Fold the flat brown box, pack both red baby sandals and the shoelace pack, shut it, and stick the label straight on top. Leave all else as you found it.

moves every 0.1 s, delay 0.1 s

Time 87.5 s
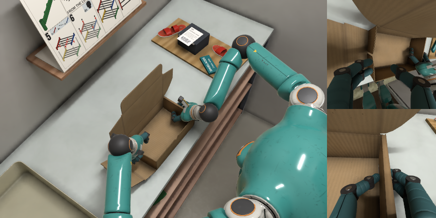C556 R514792448450570551560485579006t500489643i512513646m488511646e579724478 L481767390520588542553454571039t500529646i512472647m488473647e477724291

L501523500488500509500
L501528502489500508500
L501525502492500507500
L501518501494500505500
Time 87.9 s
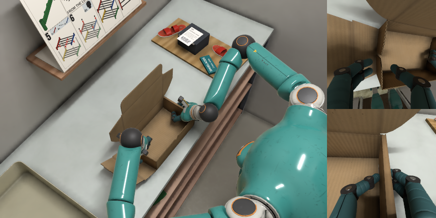C556 R514792448450570551560485579006t500489643i512513646m488511646e579724478 L481777390507596527558474577039t500529646i512472647m488473647e475724298

L503511504
L507506510
L510504514
L510502515
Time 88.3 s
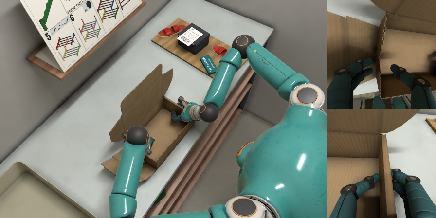C556 R514792448450570551560485579006t500489643i512513646m488511646e579724478 L484782392504597523559479578039t500529646i512472647m488473647e475726303

L509501513
L507500510
L504501507
hold
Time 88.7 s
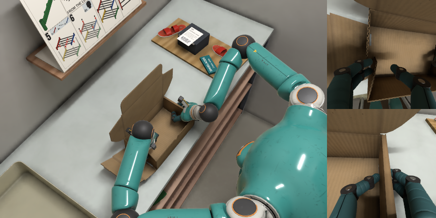C556 R514792448450570551560485579006t500489643i512513646m488511646e579724478 L487782397504597523559479578040t500529646i512472647m488472647e474727309

L498498498e500495498
L494494493
L492486490501500499500
L493476490504500497500
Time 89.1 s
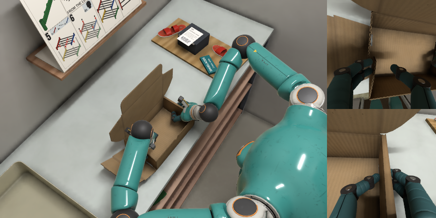C556 R514792448450570551560485579006t500489643i512513646m488511646e579724478 L486780396504597523558479578040t500529646i512472647m488472647e474726308

L494469492507500495500
L496469495508500494500
L497478498506500495500
L498490499
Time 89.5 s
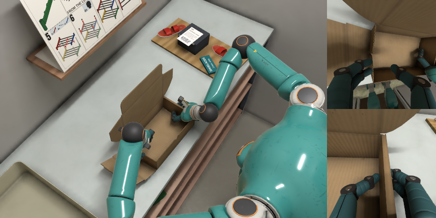C556 R514792448450570551560485579006t500489643i512513646m488511646e579724478 L484767393511594533556467576040t500529646i512472647m488472647e475722300

hold
hold
hold
L495501497501500501500t500508500i500492500m500492500
L489501493502499503500t500512500i500488500m500488500
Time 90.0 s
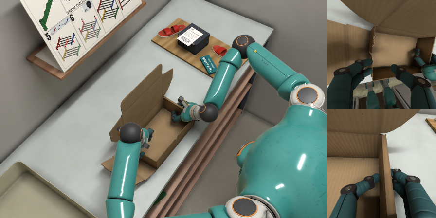C556 R514792448450570551560485579006t500489643i512513646m488511646e579724478 L484766393512593534556466575040t500529646i512472647m488472647e475721299

L479502485503498505500
L471503479504497506500
L465503475505496507500
L463503473506497508500
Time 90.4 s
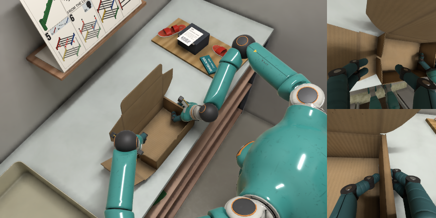C556 R514792448450570551560485579006t500489643i512513646m488511646e579724478 L475767387505592538556466575061t500540646i512461647m488462647e477720290

L463503472505497507500
L465503471504497506500e513489471
L467504467503498504500
L470503464
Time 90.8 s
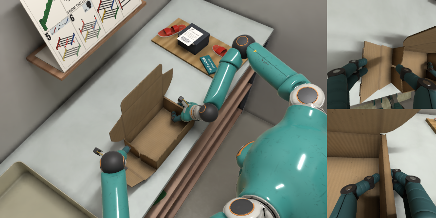C556 R514792448450570551560485579006t500489643i512513646m488511646e579724478 L459768375494589545556466575063t500541646i512461647m488461647e482717276

L472503463
L474506465
L481516475
L490525486
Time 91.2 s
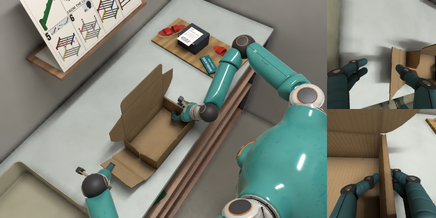C556 R514792448450570551560485579006t500489643i512513646m488511646e579724478 L447770359492588547556465575063t500541646i512461647m488461647e488714267

L497527496
L500522501
L501513502
L500504501
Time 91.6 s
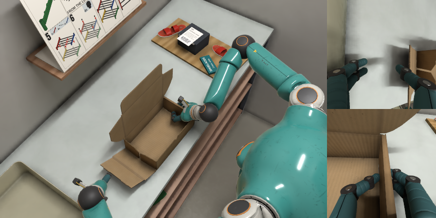C556 R514792448450570551560485579006t500489643i512513646m488511646e579724478 L444780356492588546556465575063t500541646i512461647m488461647e488717266

hold
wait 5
L501500502
L502501504
L504503507
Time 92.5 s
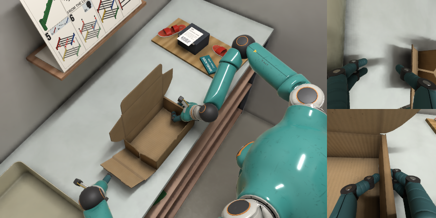C556 R514792448450570551560485579006t500489643i512513646m488511646e579724478 L445781356492588546556465575063t500541646i512461647m488461647e488717266

L507503510
L509498514
L510491516501500499500
L512485517503500498500
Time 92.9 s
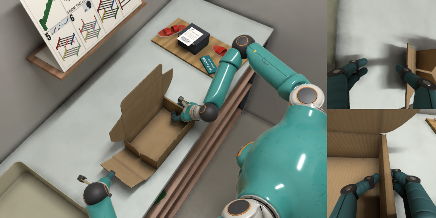C556 R514792448450570551560485579006t500489643i512513646m488511646e579724478 L448781360492588546556465575063t500541646i512461647m488461647e487718268

L513483519503500498500
L514483520503500497500
L514483521504500497500
L515486521505500497500e496497508
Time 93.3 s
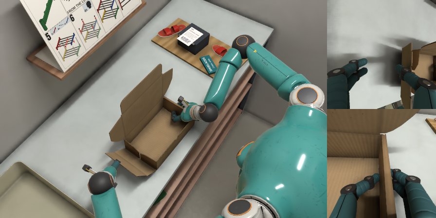C556 R514792448450570551560485579006t500489643i512513646m488511646e579724478 L453774368495586550555460574063t500540646i512461647m488461647e485718270

L515488522505500496500
L516490522505500496500
L516493523506500496500
L516495523506500496500
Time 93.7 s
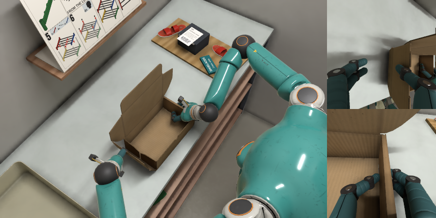C556 R514792448450570551560485579006t500489643i512513646m488511646e579724478 L460768377499583556552452571063t500540646i512461647m488461647e484718273

L517498524506500496500
L517500524506500496500
L517503524506500496500
L517506524505500496500t500501500
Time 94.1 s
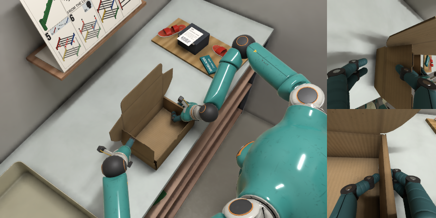C556 R514792448450570551560485579006t500489643i512513646m488511646e579724478 L468767388504577563549443566062t500540646i512461647m488461647e482721277

L516509522504500497500
L513512519499500501500t500502500
L510514515493500505500
L508512512489500508500t500503500
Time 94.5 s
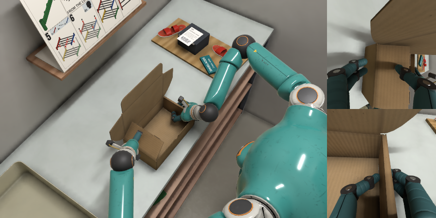C556 R514792448450570551559485579006t500489643i512513646m488511646e579724478 L475770397507575566547439564062t500539645i512461647m488461647e479726283

L506511509486500510500
L504509506485500511500t500503500
L502508504485500511500e494493530
L501508503485500510500e495492530
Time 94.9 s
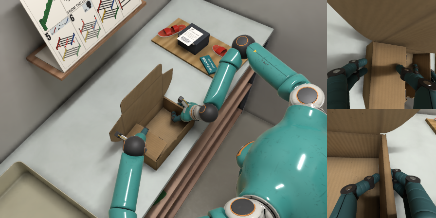C556 R514792448450570551560485579006t500489643i512513646m488511646e578724478 L477775400496586552554459573064t500541645i512461647m488461647e476726295

L501507502486500510500
L500506501490500508500t500499500
L500504501494500505500t500499500
L499502500497500502500
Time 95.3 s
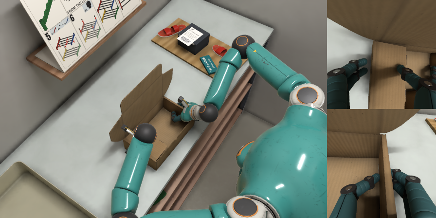C556 R514792448450570551560485579006t500489643i512513646m488511646e578724478 L477778401483592535559481579065t500543645i512461647m488461647e474724306

Lt500498500
hold
Lt500497500
hold
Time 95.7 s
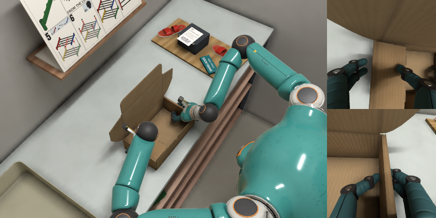C556 R514792448450570551560485579006t500489643i512513646m488511646e578724478 L477778400482593533559484579065t500543645i512461647m488461647e474723308

Li500501500m500501500
L500502501498500501500t500491500i500509500m500509500
L500504501497500502500t500488500i500512500m500511500
L500507501495499504500t500498500i500501500m500501500
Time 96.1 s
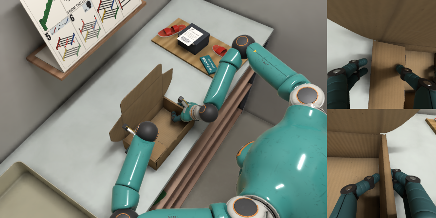C556 R514792448450570551560485579006t500489643i512513646m488511646e578724478 L477778400481593532559485579061t500540645i512462647m488462647e474723308

L499511500492499506500t500491499i500506499m500506499
L500514500491500506500t500481495i500513496m500514496
L500514500491500506500t500468489i500525493m500525493
L499513499491500506500t500472490i500521494
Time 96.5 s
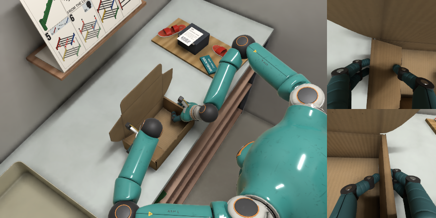C556 R514792448450570551560485579006t500489643i512513646m488511646e578724478 L477782400474594523560497580044t500532645i512470646m488470646e474724314

L500513500492500506500t500482494i500517496m500518496
L502513501493501504500t500496501i500509500m500509500
Rm500495498 L502513501494501503500t500504503i500503501m500503501
L501515500495500502500t500505503i500501501m500501501
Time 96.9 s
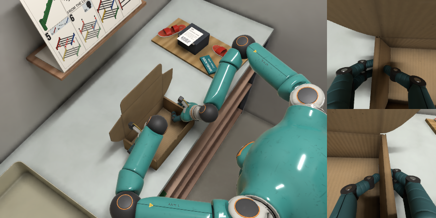C556 R514792448450570551560485579006t500489643i512513646m488511646e578724478 L476785399466593512559511580014t500512640i512481643m488482643e475724321

L500514499497500501500t500508504i500501501m500500501
L499510499498500501500t500507503i500499501m500498501
Lt500506502i500498501m500497501
Lt500504502i500497501
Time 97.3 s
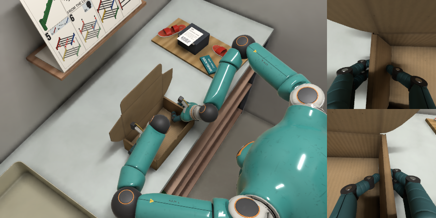C556 R514792448451570551560485579006t500489643i512513646m488511646e578724478 L476788399463592508559517579023t500519643i512479646m488480646e475726324

Lt500504501i500498500
Lt500507502i500494501m500494501
Lt500508501
L499501499t500502501i500504500m500504500
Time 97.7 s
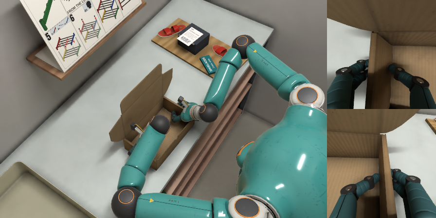C556 R514792448450570551560485579006t500489643i512513646m488511646e578724478 L476789399463592507559517579031t500525645i512476646m488477646e475726324

L499501499501500499500t500501500i500505500m500505500
L498500499502500498500
L498500498502500498500i500505500m500505500
L498500498502500499500i500505500m500505500
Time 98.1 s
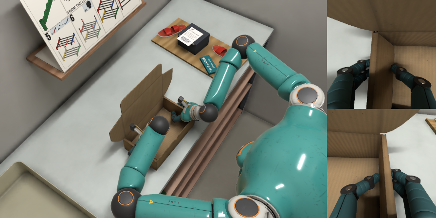C556 R514792448450570551560485579006t500489643i512513646m488511646e578724478 L476789399464593509559515579034t500529645i512478647m488479647e475726322

L498500498502500499500t500499500i500505500m500505500
L498500498503501500500t500499500i500505500m500505500
L498500497506501503500t500499500i500505500m500505500
L498500497508501507500i500505500m500505500
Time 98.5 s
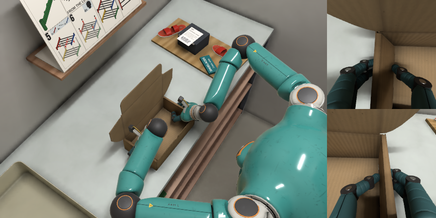C556 R514792448450570551560485579006t500489643i512513646m488511646e578724478 L476789398465593512560511580031t500531646i512483647m488484647e475726319

L498501497509501508500t500499500i500505500m500505500
L498501498509501508500i500505500m500505500
L499501498509500508500i500505500m500505500
L500500499509500508500i500506500m500505500
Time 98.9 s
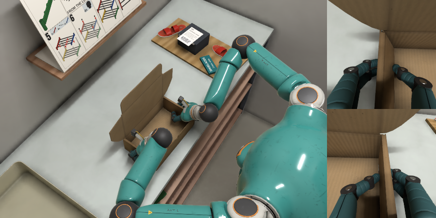C556 R514792448450570551560485579006t500489643i512513646m488511646e578724478 L475789397457587525560507580027t500533646i512489647m488489647e474728313

L500501499509501508500t500498499i500501499m500501499
L500501500509501508500t500488497i500507497m500506497
L500501500508500509500t500476493i500515492m500514493
L501501500506500508500t500467487i500522488m500521489
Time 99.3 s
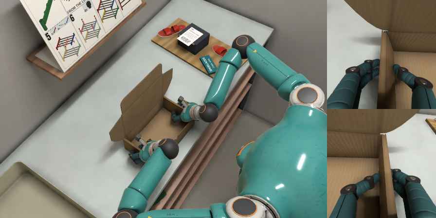C556 R514792448450570551560485579006t500489643i512513646m488511646e579724478 L475789397447577536560504580024t500533646i512491647m488491646e475731309

Lt500471488m500521489
Lt500472489i500523488m500522489
hold
Li500522488
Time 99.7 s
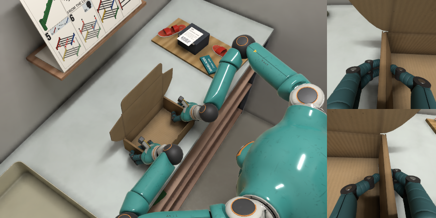C556 R514792448450570551560485579005t500489643i512513646m488511646e579724478 L475789396442571540559504580015t500525644i512493646m488494645e475733308

Lt500478491i500521488m500520490
L502500502501501500500t500482492i500521489m500520491
L502500503500501501500t500484493i500517491m500516493
L503500503495501504500t500489496i500513494m500512496
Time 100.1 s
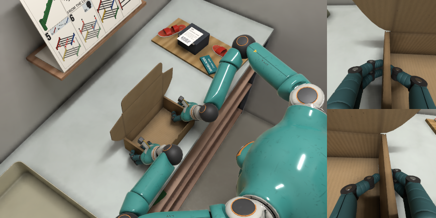C556 R514792448450570551560485579005t500489643i512513646m488511646e579724478 L474789396441571540559504581003t500518643i512498644m488498644e475733308

L504501504491501507500t500492498i500511495m500509497
L504504504490501507500t500494499i500509496m500507498e500499525
L504506504491501506500t500496499i500509496m500508497
L503507504t500498499i500509496m500507497
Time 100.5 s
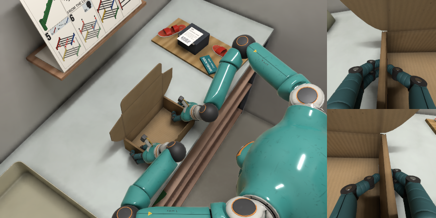C556 R514792448450570551560485579006t500489643i512513646m488511646e579724479 L475790396436569532558517579005t500519644i512496646m488498645e475733314

L502511503m500506497
L502513502t500499500i500510495m500505498
L503512502t500500501i500511495
L503512502t500498500i500508497
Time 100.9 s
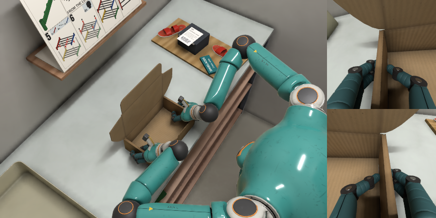C556 R514792448450570551560485579006t500489643i512513646m488511646e579725478 L475791396433568530558522579006t500519643i512495646m488498645e475734317

Rt500503500 L502511502t500498499i500508497m500505498
L502508502
L502505502i500508497m500505498
L502503502t500499500
